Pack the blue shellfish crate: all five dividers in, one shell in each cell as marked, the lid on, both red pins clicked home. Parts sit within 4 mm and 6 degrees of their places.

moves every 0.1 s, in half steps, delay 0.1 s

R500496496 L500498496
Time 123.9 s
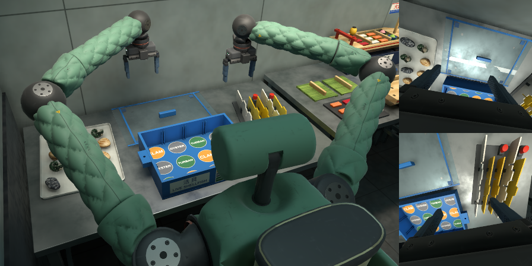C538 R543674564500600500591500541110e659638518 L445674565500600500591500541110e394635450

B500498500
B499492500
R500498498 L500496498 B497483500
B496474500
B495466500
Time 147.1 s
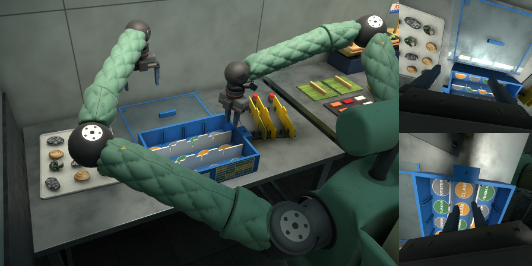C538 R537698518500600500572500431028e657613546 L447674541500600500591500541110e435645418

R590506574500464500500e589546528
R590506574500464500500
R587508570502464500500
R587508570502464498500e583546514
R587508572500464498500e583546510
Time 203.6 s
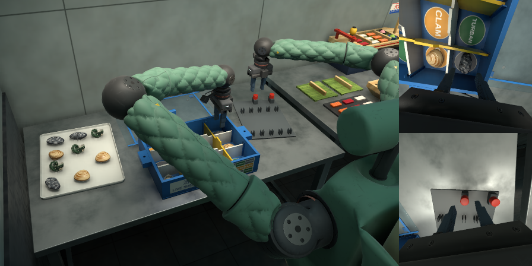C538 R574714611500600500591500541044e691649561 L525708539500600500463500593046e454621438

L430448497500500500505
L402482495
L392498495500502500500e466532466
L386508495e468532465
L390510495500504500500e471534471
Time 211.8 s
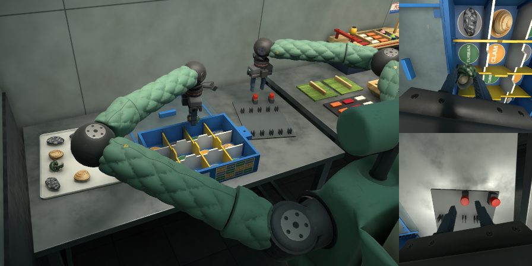C538 R574714611500600500591500541044e691649561 L500707530499600500514500401037e435648422

L516508495
hold
hold
L502500500
L500522502500496500500
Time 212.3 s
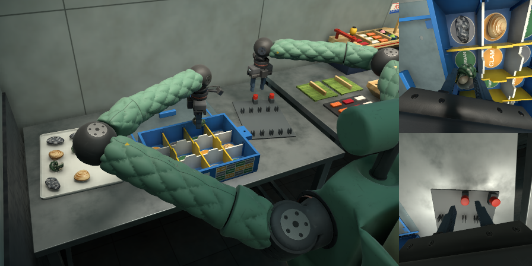C538 R574714611500600500591500541044e691649561 L503709529500600500511500401037e435649422

L500548502500494500500
L500574500e499532520
L502584498e499532520
L502574498e499534520
L502550498
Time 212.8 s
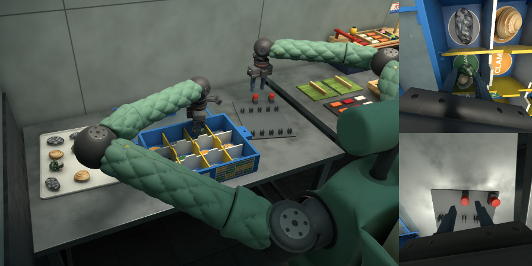C538 R574714611500600500591500541044e691649561 L503723530500600500513500401037e434654424

L502526498
L502510498500500502506
hold
L502498500
hold
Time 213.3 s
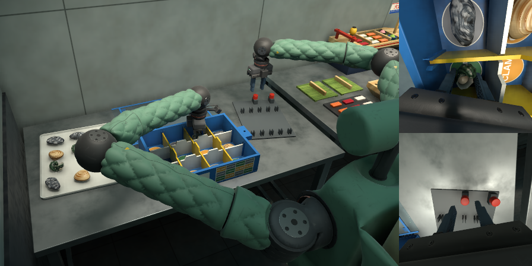C538 R574714611500600500591500541044e691649561 L503731530500600500513500401043e434657425

hold
hold
L502470498
L502438498
L502406498e508468502
L502392500e510460502
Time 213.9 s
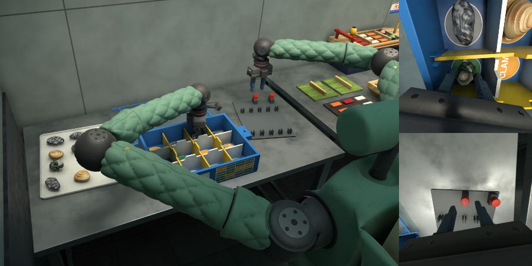C538 R574714611500600500591500541044e691649561 L503726530500600500513500401043e434655424

L502380500e512456501
L496388498500500500506e512462501
L458418500e501482488
L416462500e491508476
L388492499e485524469
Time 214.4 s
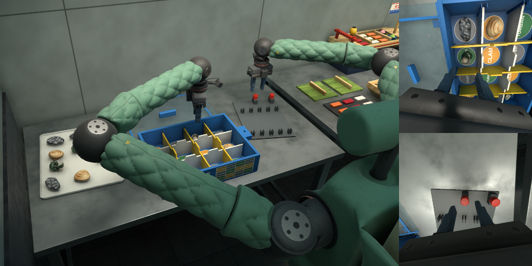C538 R574714611500600500591500541044e691649561 L497699530500600500513500401049e435646418

L384504499e485528471
L384510499e487526475
L386512499e489524480
L388512501e491522486
L386514501e492524490
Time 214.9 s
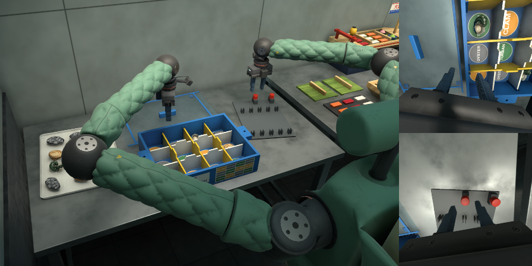C538 R574714611500600500591500541044e691649561 L467701531500600500513500401049e431652408

L386516501e494524496
L386516501e496520502
L388516501e496520506
L388516501e497520512
L388518501e499518516
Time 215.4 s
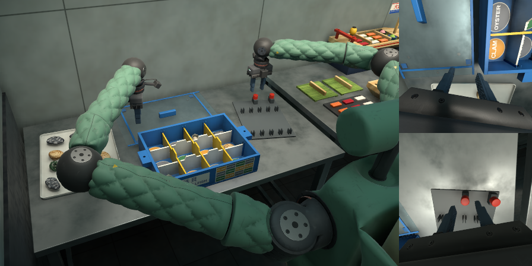C538 R574714611500600500591500541044e691649561 L440706531500600500513500401049e429656405

L388518501e501514520
L390518501
L390518501
L390522501
L388524501500502502500e506516548
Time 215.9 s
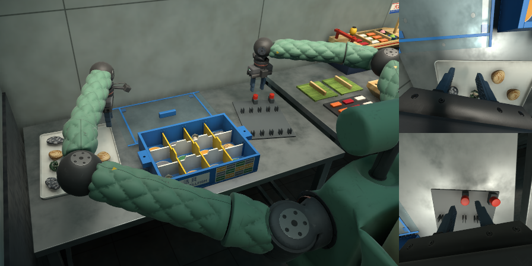C538 R574714611500600500591500541044e691649561 L410711532500600500513500401049e428660406

L392524501e508514552
L394524501e509516562
L414526500
L440526501
L472514499
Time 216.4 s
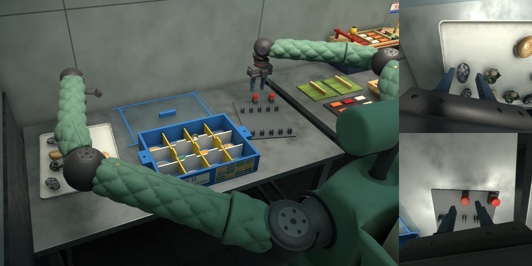C538 R574714611500600500591500541044e691649561 L381720533500600500512500401049e429664415

hold
hold
hold
hold
hold
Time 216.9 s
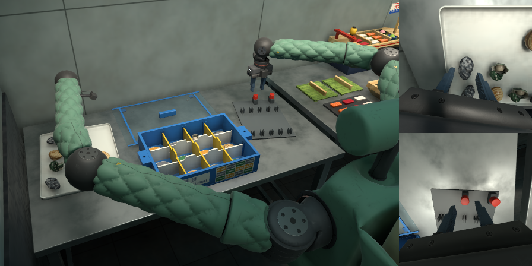C538 R574714611500600500591500541044e691649561 L379721533500600500512500401049e429664415

L502522498500498500500
L502542496500498500496
L502548494
L504538498e503520524
L504520498500500500496e505510526
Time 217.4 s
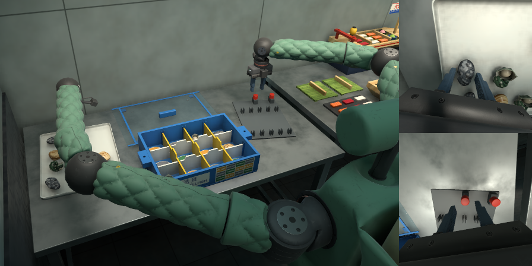C538 R574714611500600500591500541044e691649561 L379731532500600500513500401045e429668414

L504506500
L502498498500500500496
hold
L502496498500500500496
hold
L502492498
